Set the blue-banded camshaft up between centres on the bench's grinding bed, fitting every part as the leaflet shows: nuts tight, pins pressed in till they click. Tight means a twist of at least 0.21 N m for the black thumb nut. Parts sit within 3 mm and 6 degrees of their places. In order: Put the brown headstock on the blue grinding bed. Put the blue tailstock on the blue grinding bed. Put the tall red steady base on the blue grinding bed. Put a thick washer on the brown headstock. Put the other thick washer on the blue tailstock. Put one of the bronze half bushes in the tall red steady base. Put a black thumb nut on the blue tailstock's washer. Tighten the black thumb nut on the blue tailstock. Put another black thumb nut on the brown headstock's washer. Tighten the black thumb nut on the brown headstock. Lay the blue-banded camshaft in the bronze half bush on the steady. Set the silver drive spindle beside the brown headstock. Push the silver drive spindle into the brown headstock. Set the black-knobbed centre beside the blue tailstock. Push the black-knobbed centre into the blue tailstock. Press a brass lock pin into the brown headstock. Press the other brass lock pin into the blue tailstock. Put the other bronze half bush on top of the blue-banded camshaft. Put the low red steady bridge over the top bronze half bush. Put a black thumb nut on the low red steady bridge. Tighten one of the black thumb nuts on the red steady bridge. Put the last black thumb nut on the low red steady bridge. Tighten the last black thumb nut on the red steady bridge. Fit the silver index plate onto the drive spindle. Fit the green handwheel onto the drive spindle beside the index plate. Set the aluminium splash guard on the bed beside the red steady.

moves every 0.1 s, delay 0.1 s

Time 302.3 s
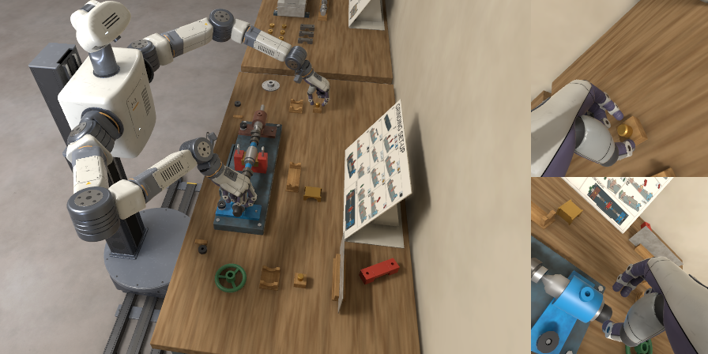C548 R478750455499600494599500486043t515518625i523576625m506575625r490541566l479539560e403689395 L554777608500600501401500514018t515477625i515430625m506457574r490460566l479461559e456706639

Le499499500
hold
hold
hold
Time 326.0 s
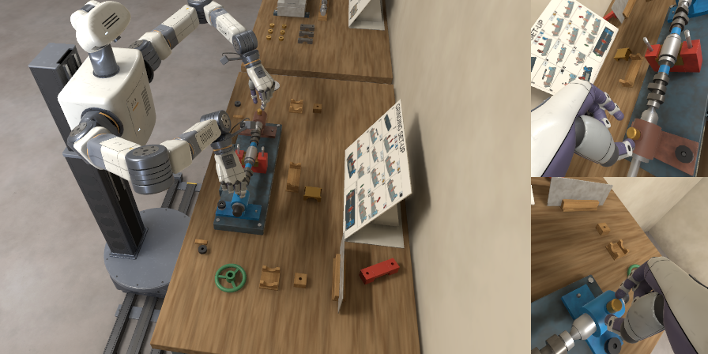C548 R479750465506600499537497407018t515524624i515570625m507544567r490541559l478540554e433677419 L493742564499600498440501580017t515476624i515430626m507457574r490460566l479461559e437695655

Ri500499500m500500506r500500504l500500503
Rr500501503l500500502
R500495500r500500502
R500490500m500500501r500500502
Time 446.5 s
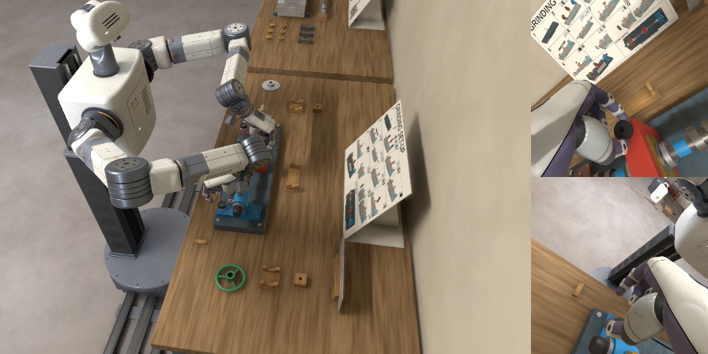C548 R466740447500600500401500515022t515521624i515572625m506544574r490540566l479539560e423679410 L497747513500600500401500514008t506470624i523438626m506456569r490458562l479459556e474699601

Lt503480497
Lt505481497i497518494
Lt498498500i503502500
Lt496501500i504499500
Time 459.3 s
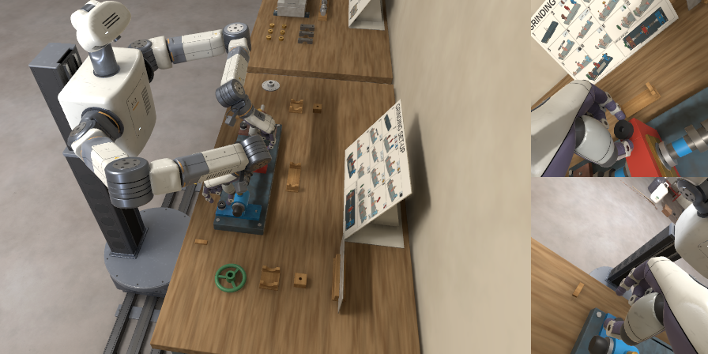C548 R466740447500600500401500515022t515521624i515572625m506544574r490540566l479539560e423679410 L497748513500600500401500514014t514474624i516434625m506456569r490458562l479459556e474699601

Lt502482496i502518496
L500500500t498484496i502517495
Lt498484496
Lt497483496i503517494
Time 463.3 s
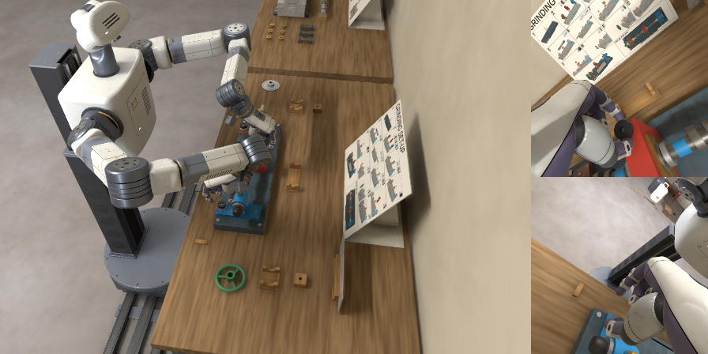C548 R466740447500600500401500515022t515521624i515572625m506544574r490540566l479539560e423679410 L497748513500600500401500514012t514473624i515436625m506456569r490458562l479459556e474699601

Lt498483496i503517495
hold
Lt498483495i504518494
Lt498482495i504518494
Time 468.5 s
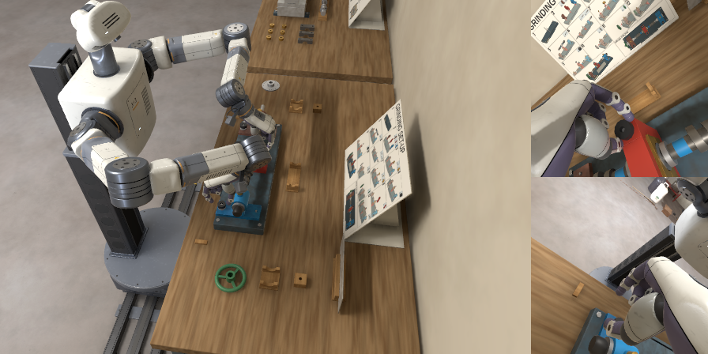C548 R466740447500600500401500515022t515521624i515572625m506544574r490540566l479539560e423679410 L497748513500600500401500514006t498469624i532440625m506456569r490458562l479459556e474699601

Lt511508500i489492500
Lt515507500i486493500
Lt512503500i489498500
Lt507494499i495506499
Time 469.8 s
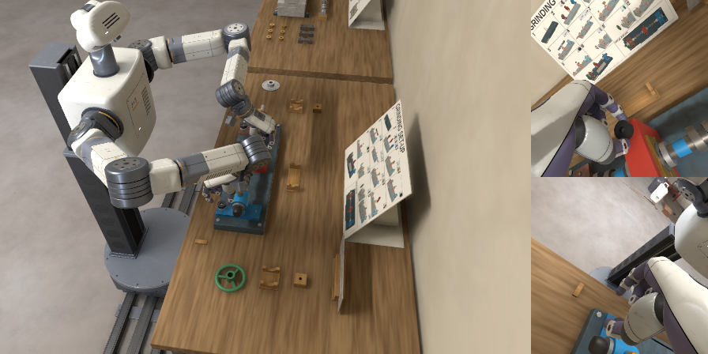C548 R466740447500600500401500515022t515521624i515572625m506544574r490540566l479539560e423679410 L497748513500600500401500514009t507471624i522438625m506456569r490458562l479459556e474699601

Lt503480496i499518494
Li498518494
Lt497498500i504502500
Lt495501500i505499500
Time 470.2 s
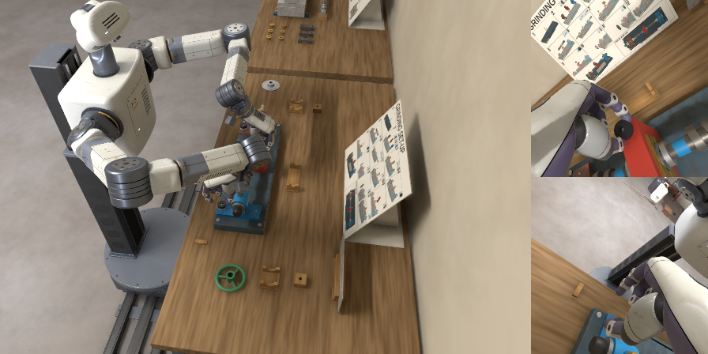C548 R466740447500600500401500515022t515521624i515572625m506544574r490540566l479539560e423679410 L497748513500600500401500514003t502467624i528442625m506456569r490458562l479459556e474699601

Lt496502500i504498500
Lt501505500i499495500
Lt508508500i492492500
Lt514508500i487492500
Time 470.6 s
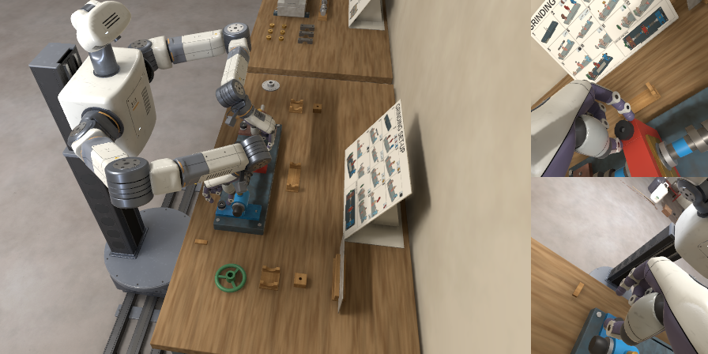C548 R466740447500600500401500515022t515521624i515572625m506544574r490540566l479539560e423679410 L497748513500600500401500514008t499470624i530438625m506456569r490458562l479459556e474699601

Lt514506500i487495500
Lt509498499i492503499
Lt504488498i497512497
Lt502482496i501518495
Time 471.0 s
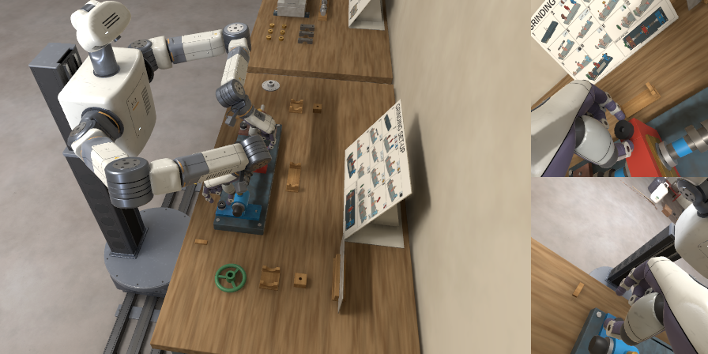C548 R466740447500600500401500515022t515521624i515572625m506544574r490540566l479539560e423679410 L497748513500600500401500514015t514475624i516434625m506456569r490458562l479459556e474699601

Lt498483496i502517495
Li503517495
Lt498483496i504517495
Lt498482496
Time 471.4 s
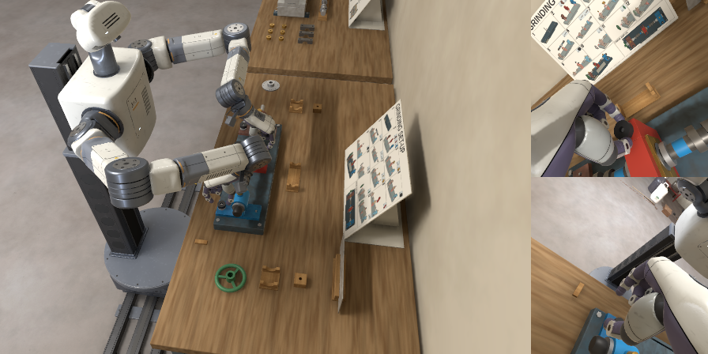C548 R466740447500600500401500515022t515521624i515572625m506544574r490540566l479539560e423679410 L497748513500600500401500514011t512472624i516437625m506456569r490458562l479459556e474699601

Li504518495
Lt499480496i503518494
Lt500480496i502518494
Lt502480496i500518494
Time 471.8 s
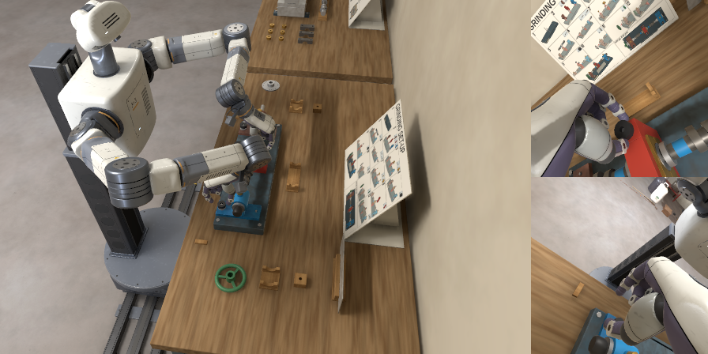C548 R466740447500600500401500515022t515521624i515572625m506544574r490540566l479539560e423679410 L497748513500600500401500514007t505470624i524439626m506456569r490458562l479459556e474699601

Lt504480496i498518494
Lt497497500i504503500
Lt496500500i505500500
Lt496501500i505499500
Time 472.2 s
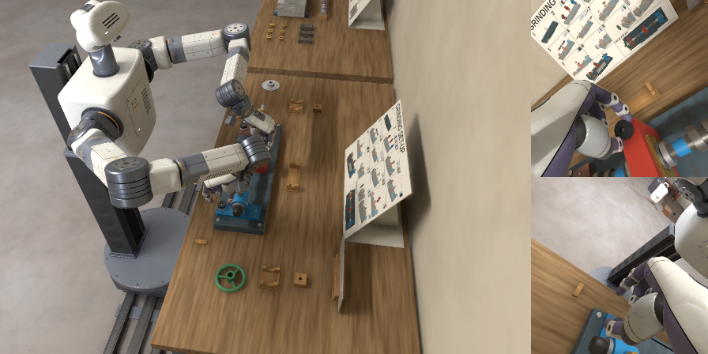C548 R466740447500600500401500515022t515521624i515572625m506544574r490540566l479539560e423679410 L497748513500600500401500514004t501468624i529441626m506456569r490458562l479459556e474699601

Lt499503500i501497500
Lt505506500i494494500
Lt512508500i488492500
Lt514507500i486494500
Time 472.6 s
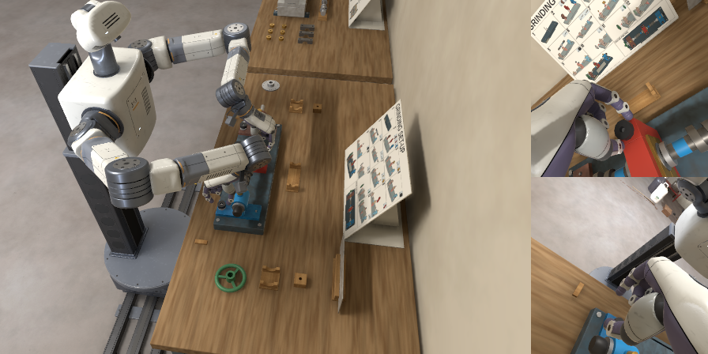C548 R466740447500600500401500515022t515521624i515572625m506544574r490540566l479539560e423679410 L497748513500600500401500514012t504473624i525435626m506456569r490458562l479459556e474699601

Lt511502499i490499499
Lt506492498i496508498
Lt503484497i500516496
Lt502482496i502518495
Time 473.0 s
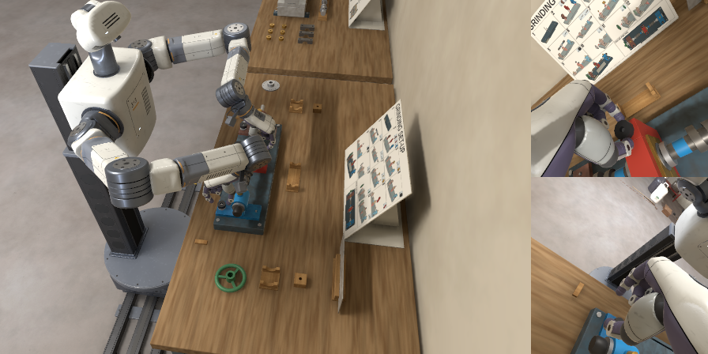C548 R466740447500600500401500515022t515521624i515572625m506544574r490540566l479539560e423679410 L497748513500600500401500514012t514473624i516436625m506456569r490458562l479459556e474699601

Lt498483496
Li504517495
Lt498483496
Lt498482496i504518494
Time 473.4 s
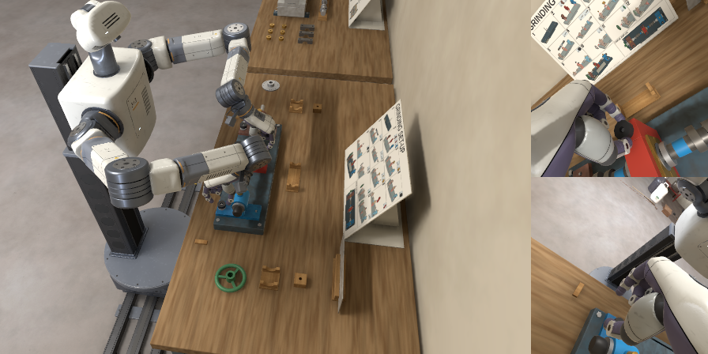C548 R466740447500600500401500515022t515521624i515572625m506544574r490540566l479539560e423679410 L497748513500600500401500514011t511472624i518437625m506456569r490458562l479459556e474699601

Lt499481496i503518494
Lt500480496
Lt501480496i501519494
Lt503480496
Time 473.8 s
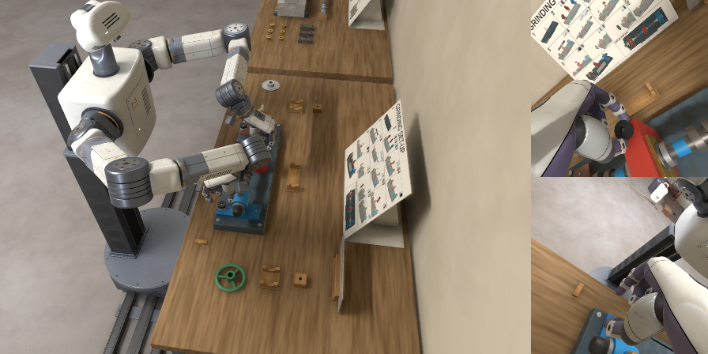C548 R466740447500600500401500515022t515521624i515572625m506544574r490540566l479539560e423679410 L497748513500600500401500514007t505470624i525439625m506456569r490458562l479459556e474699601

Li497518494
Lt497498500i503501500
Lt495501500i504499500
Lt497502500i504498499
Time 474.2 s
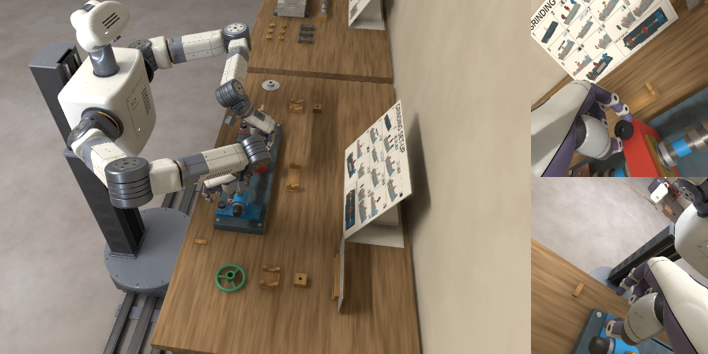C548 R466740447500600500401500515022t515521624i515572625m506544574r490540566l479539560e423679410 L497748513500600500401500514004t499468624i530441626m506456569r490458562l479459556e474699601

Lt502505500i498494500
Lt510508500i491492500
Lt514508500i486493500
Lt513504500i488497500
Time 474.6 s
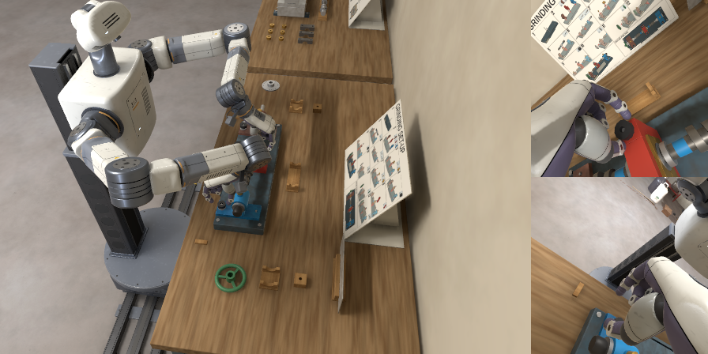C548 R466740447500600500401500515022t515521624i515572625m506544574r490540566l479539560e423679410 L497748513500600500401500514013t504473624i525435625m506456569r490458562l479459556e474699601

Lt508496499i494504499
Lt504487497i499513497
Lt502482496i501518495
Lt498483496i502517495
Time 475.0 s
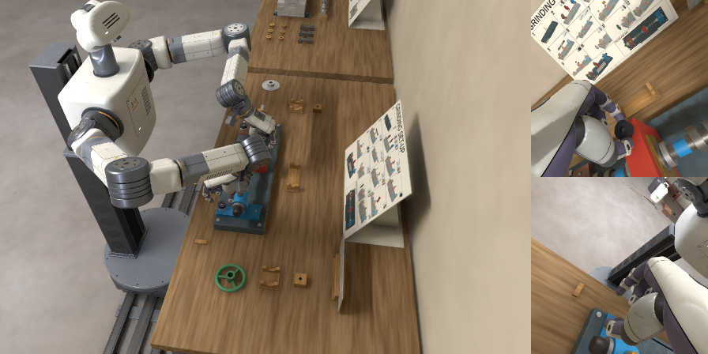C548 R466740447500600500401500515022t515521624i515572625m506544574r490540566l479539560e423679410 L497748513500600500401500514012t514473624i516436625m506456569r490458562l479459556e474699601

L500500500t498483496i503517495
Lt498483496
Lt499482496i504517495
Lt499481496i504518494
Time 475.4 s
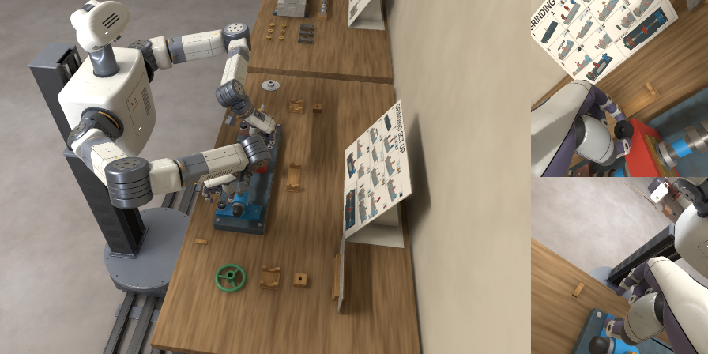C548 R466740447500600500401500515022t515521624i515572625m506544574r490540566l479539560e423679410 L497748513500600500401500514011t511472624i518437625m506456569r490458562l479459556e474699601

Lt499480496
Lt501480496i501518494
Lt503480496i499519494
Lt504480496
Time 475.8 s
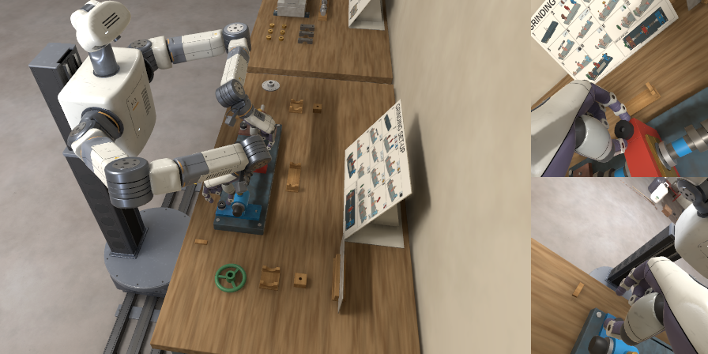C548 R466740447500600500401500515022t515521624i515572625m506544574r490540566l479539560e423679410 L497748513500600500401500514006t504469624i526441625m506456569r490458562l479459556e474699601

Lt496497500i502502500
Lt496500500i503499500
Lt496501500i503498500
Lt501504500i500496500
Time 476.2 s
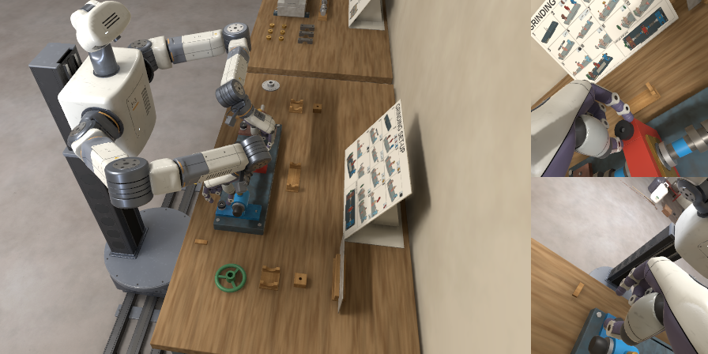C548 R466740447500600500401500515022t515521624i515572625m506544574r490540566l479539560e423679410 L497748513500600500401500514005t498468624i531441625m506456569r490458562l479459556e474699601

Lt507507500i494493500
Lt513508500i488492500
Lt514506500i486494500
Lt510500499i491501499
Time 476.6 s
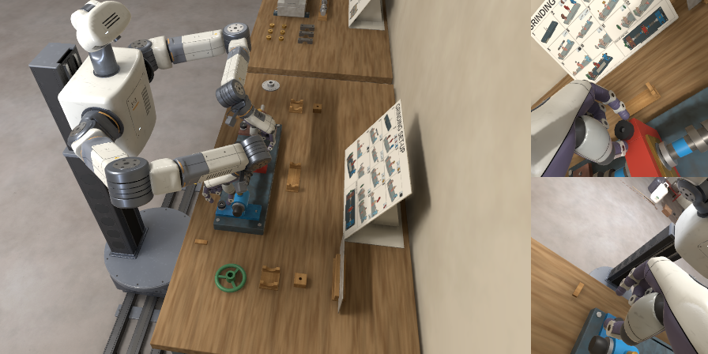C548 R466740447500600500401500515022t515521624i515572625m506544574r490540566l479539560e423679410 L497748513500600500401500514016t510476624i520433625m506456569r490458562l479459556e474699601

Lt506491498i497510498
Lt503483497i501517496
Lt498482496i502518495
hold
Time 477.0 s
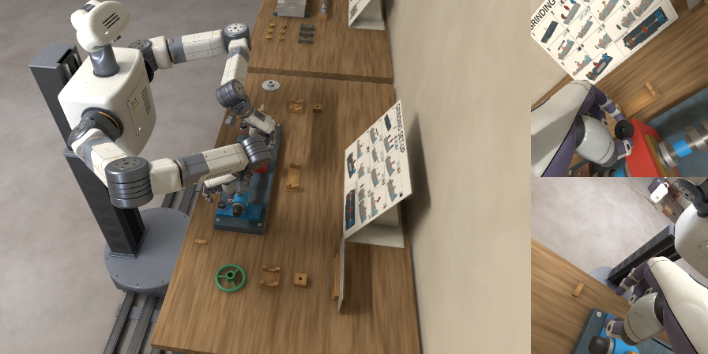C548 R466740447500600500401500515022t515521624i515572625m506544574r490540566l479539560e423679410 L497748513500600500401500514012t514473624i516436625m506456569r490458562l479459556e474699601

Lt498483496i503517495
Lt498482495i504518494
Lt499481495i505518494
Lt499480496
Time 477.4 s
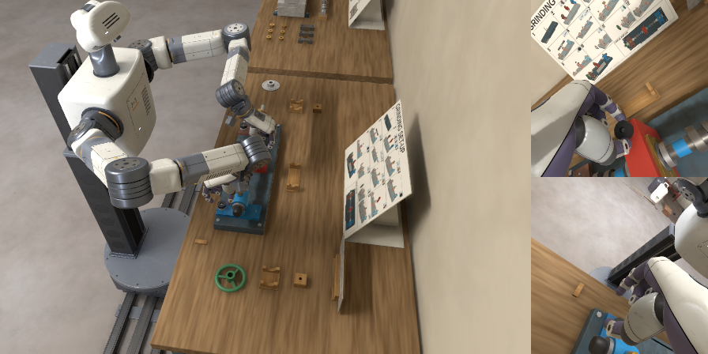C548 R466740447500600500401500515022t515521624i515572625m506544574r490540566l479539560e423679410 L497748513500600500401500514011t510472624i519437625m506456569r490458562l479459556e474699601

Lt500480496i502519494
Lt501479496i500519494
Lt503479496i499519494
Lt496496500i503504500
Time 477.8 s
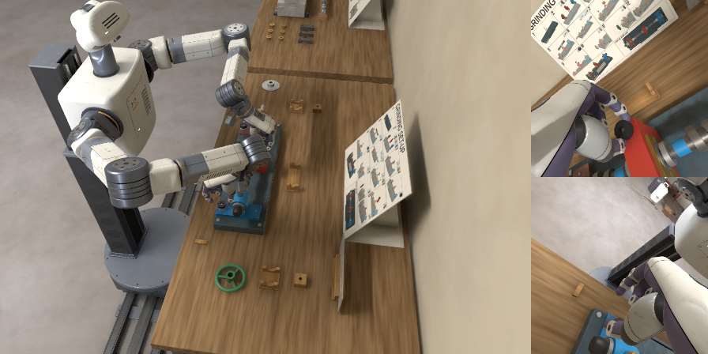C548 R466740447500600500401500515022t515521624i515572625m506544574r490540566l479539560e423679410 L497748513500600500401500514005t502468624i527441625m506456569r490458562l479459556e474699601

Lt496499500i503501500
L501501501t496501500i504498500
Lt499502500i502497499
Lt504505500i496494500
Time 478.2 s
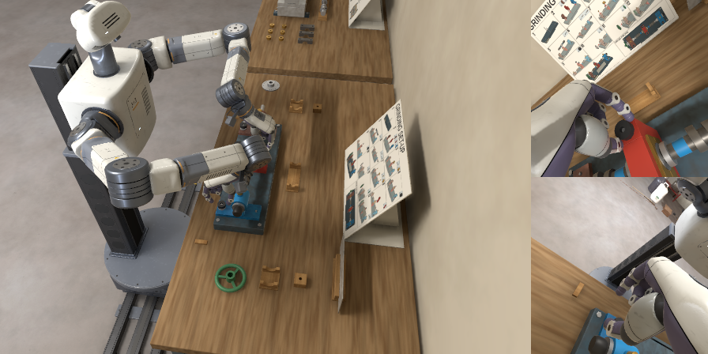C548 R466740447500600500401500515022t515521624i515572625m506544574r490540566l479539560e423679410 L497748513500600500401500514006t498469624i531440625m506456569r490458562l479459556e474699601

Lt511508500i490492500
Lt514507500i486494500
Lt512503499i489498499
Lt507494499i494506499
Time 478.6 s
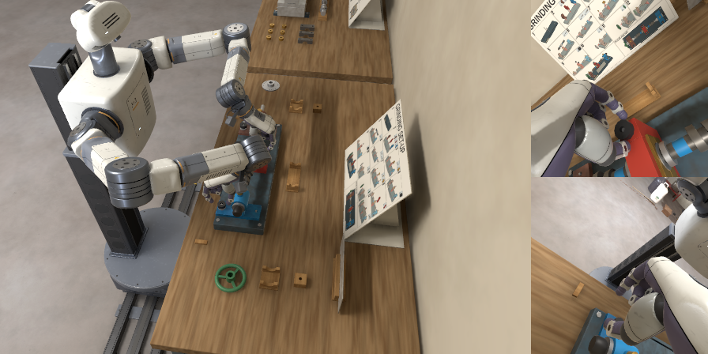C548 R466740447500600500401500515022t515521624i515572625m506544574r490540566l479539560e423679410 L497748513500600500401500514017t512476624i517433625m506456569r490458562l479459556e474699601

Lt503485497i499514497
Lt502481496i502518496
Lt498483496i503518495
Lt498483496
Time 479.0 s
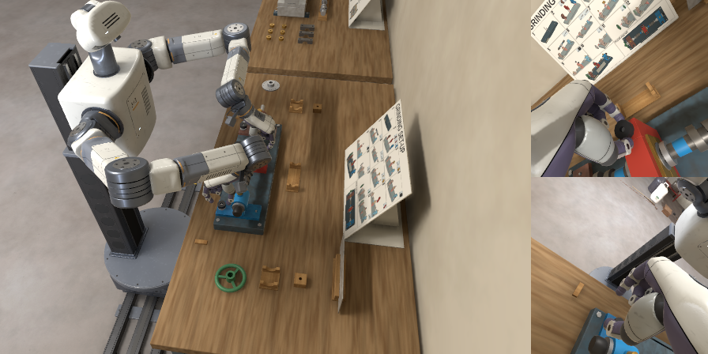C548 R466740447500600500401500515022t515521624i515572625m506544574r490540566l479539560e423679410 L497748513500600500401500514012t514473624i516436626m506456569r490458562l479459556e474699601

Lt498482495i504518494
Lt499481496i504518494
Lt500480496
Lt501480496i502518494
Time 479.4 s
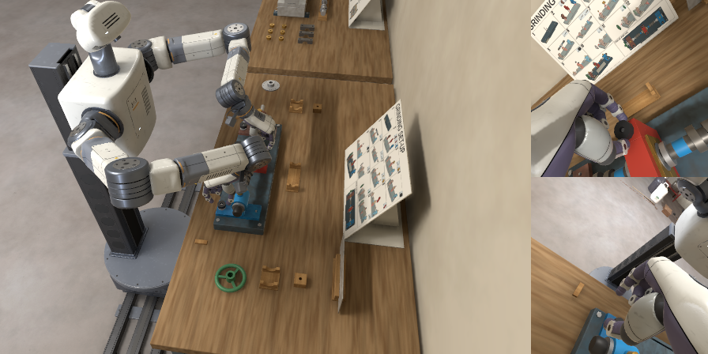C548 R466740447500600500401500515022t515521624i515572625m506544574r490540566l479539560e423679410 L497748513500600500401500514010t507471624i521438626m506456569r490458562l479459556e474699601

Lt502480496i500519494
Lt503480496i499519494
Li497519494
Lt495497499i504503499
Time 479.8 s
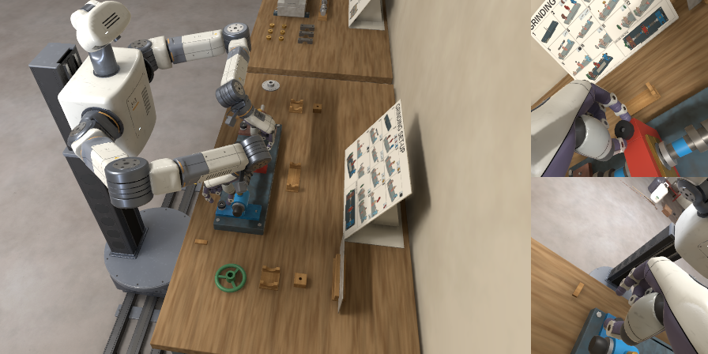C548 R466740447500600500401500515022t515521624i515572625m506544574r490540566l479539560e423679410 L497748513500600500401500514006t504469625i526440626m506456569r490458562l479459556e474699601

Lt493499499i505500499
L500501500500501500500t494500499i504499499
Lt500503500i499496500
Lt508507500i492493500
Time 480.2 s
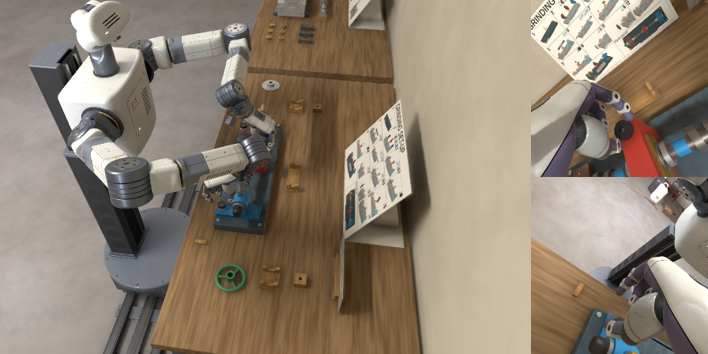C548 R466740447500600500401500515022t515521624i515572625m506544574r490540566l479539560e423679410 L497748513500600500401500514007t498469624i531439625m506456569r490458562l479459556e474699601

Lt514508500i487493500
Lt514506500i487495500
Lt509498499i492503499
Lt505489498i498512498
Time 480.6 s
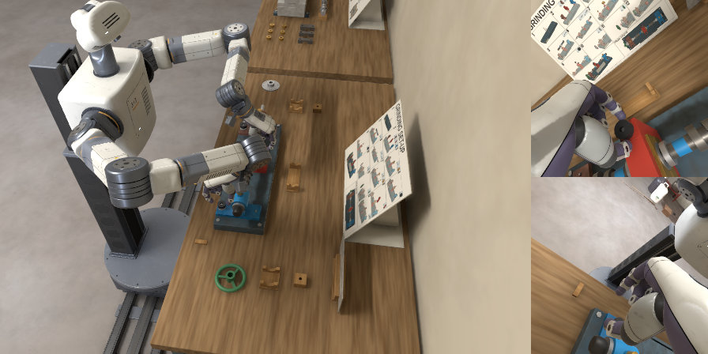C548 R466740447500600500401500515022t515521624i515572625m506544574r490540566l479539560e423679410 L497748513500600500401500514017t514476624i516433625m506456569r490458562l479459556e474699601

Lt502482497i501518496
Lt498482496i502518495
Li503518495
Lt498482495i504518494
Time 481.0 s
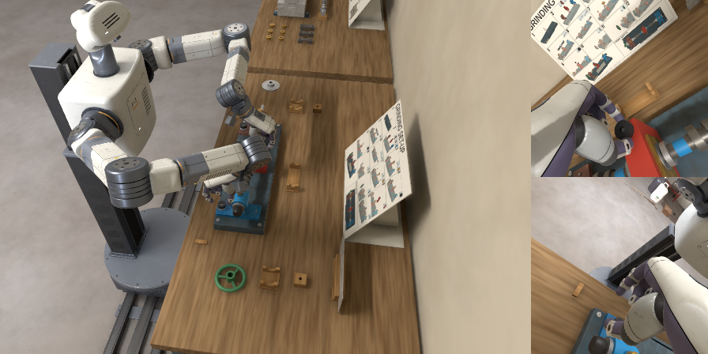C548 R466740447500600500401500515022t515521624i515572625m506544574r490540566l479539560e423679410 L497748513500600500401500514012t513473624i515436625m506456569r490458562l479459556e474699601

Lt499482495i505518494
Lt498481496i504518494
Lt498480496i503519494
Lt498479496
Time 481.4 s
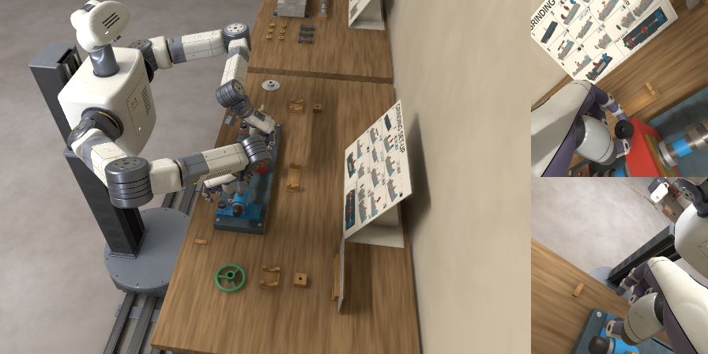C548 R466740447500600500401500515022t515521624i515572625m506544574r490540566l479539560e423679410 L497748513500600500401500514010t511471625i522437626m506456569r490458562l479459556e474699601

Lt499479496i500519494
Li499519494
Lt502484497i499515495
Lt497489498i500509497
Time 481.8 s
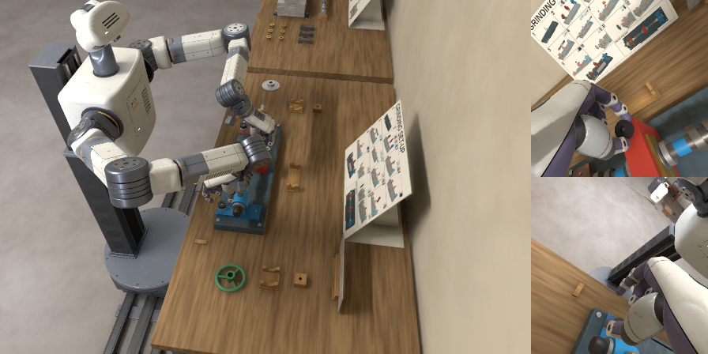C548 R466740447500600500401500515022t515521624i515572625m506544574r490540566l479539560e423679410 L497748513500600500401500514007t508470626i527440626m506456569r490458562l479459556e474699601

Lt491496499i503502499
Lt489498498i504499499
Lt495502499i500496500
Lt505506499i494493500
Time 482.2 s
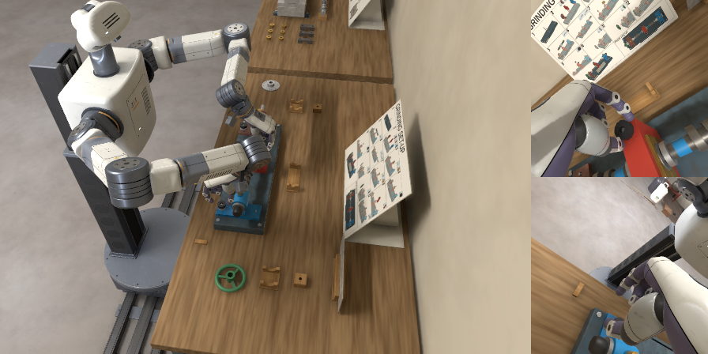C548 R466740447500600500401500515022t515521624i515572625m506544574r490540566l479539560e423679410 L497748513500600500401500514006t499469624i531440625m506456569r490458562l479459556e474699601

Lt513508500i488492500
Lt514506500i487495500
Lt499499500i501500500
Lt503500500i497498500m500501504r500501503l500501501
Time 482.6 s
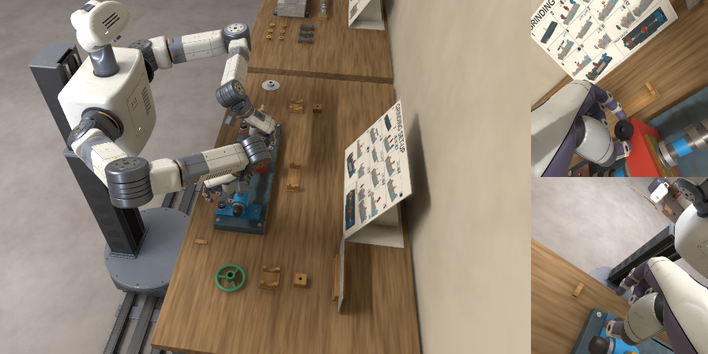C548 R466740447500600500401500515022t515521624i515572625m506544574r490540566l479539560e423679410 L497748513500600500401500514017t511476625i519432625m506456569r490458562l479459556e474699601

Lt504500500i497498500m500501505r500502504l500502503
Lt506493500i493499500l500501503
Li497503500
Lt501498500i499504500
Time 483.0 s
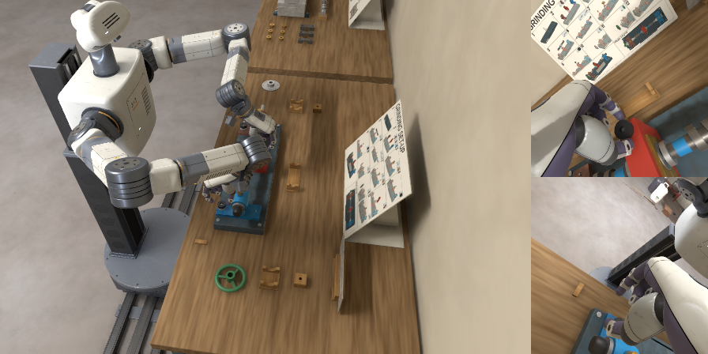C548 R466740447500600500401500515022t515521624i515572625m506544574r490540566l479539560e423679410 L497748513500600500401500514014t514473625i515432625m506457574r490460566l479461559e474699601

Li500505500
Lt501492498i500504499
Lt503475492i503518494m500500498r500500498l500500499
Lt505461484i505530486m500500497r500500497l501500497
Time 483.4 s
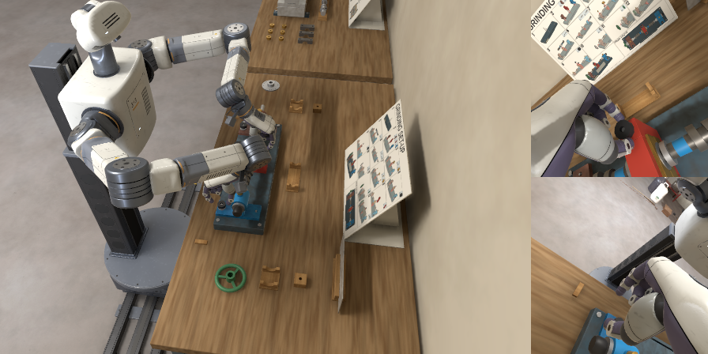C548 R466740447500600500401500515022t515521624i515572625m506544574r490540566l479539560e423679410 L497748513500600500401500514012t514473625i515435625m506457573r490460565l479461559e474699601

Lt506456479i507536482m500500497
Lt505458480m500500497r500500497
Lm500500497r500500497l500500498
Lt504459480m500500497l500500498
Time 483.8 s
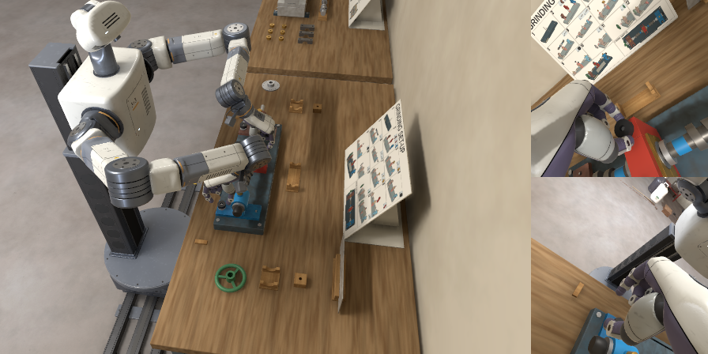C548 R466740447500600500401500515022t515521624i515572625m506544574r490540566l479539560e423679410 L497748513500600500401500514009t516471625i515436625m507457569r490460562l479461556e474699601

Lm500500497r500500497l500500498
Lm500500497l500499498
Lm500500497r500499497l500499498
L501500499500503500500
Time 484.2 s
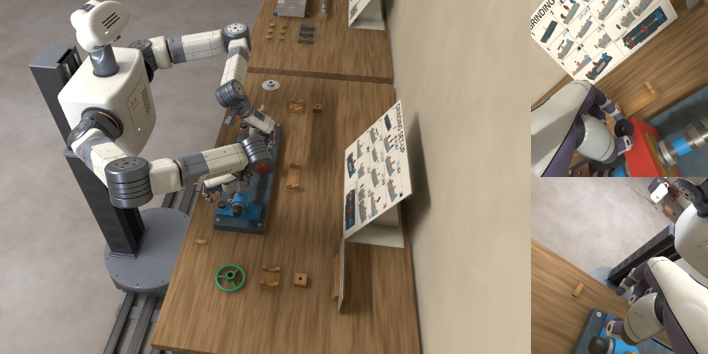C548 R466740447500600500401500515022t515521624i515572625m506544574r490540566l479539560e423679410 L497748513500600500401500514009t515471625i515436625m507457566r491460559l479460553e474699601

L501500499500510500500m500499498l500499498
L501500499500517500500t503459480m500499498r499499499e497499514
L501500499500521500500
L501499499500521499500
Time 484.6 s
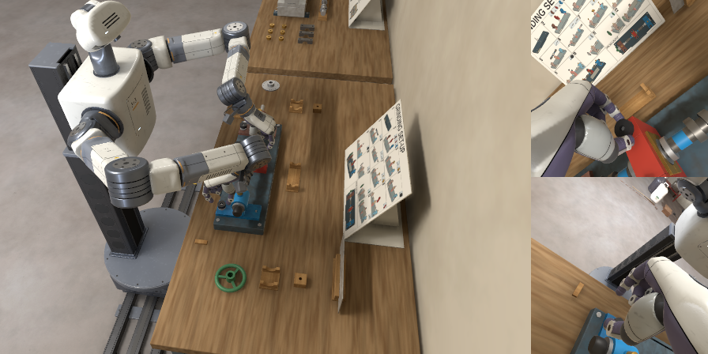C548 R466740447500600500401500515022t515521624i515572625m506544574r490540566l479539560e423679410 L497748513500600501405500531010t517471625i515435625m507456563r490459557l478459551e473699605

L501500499499520500500r500499499
L501500499499518500500
L501500498499513500500
L500500498500508500500t498459480i507536482m500499500r500499499l500499500
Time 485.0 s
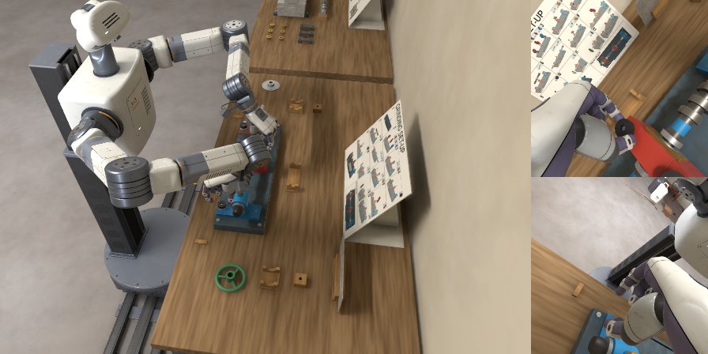C548 R466740447500600500401500515022t515521624i515572625m506544574r490540566l479539560e423679410 L497748513500600500414500552010t519471625i515435625m507456563r490458556l478459551e472701610

L501500498500506500500
L502500500500505500500
L503500501500505500500
L503500501500505500500
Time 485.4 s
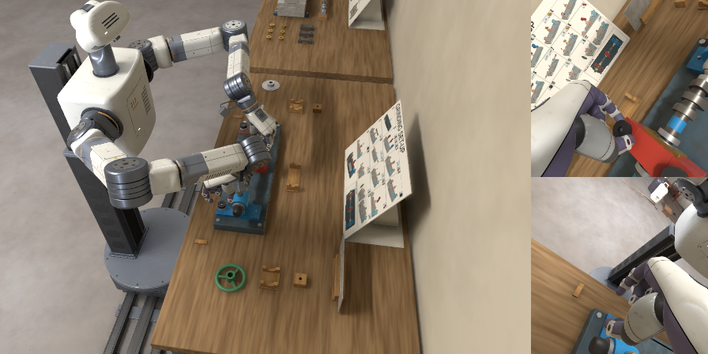C548 R466740447500600500401500515022t515521624i515572625m506544574r490540566l479539560e423679410 L497748513500600500418500557010t517470625i515436625m507455563r490457556l478458551e471701611

L503500501500507499500
L503500501500509499500
L503500501500510500500
L503500501499510500500
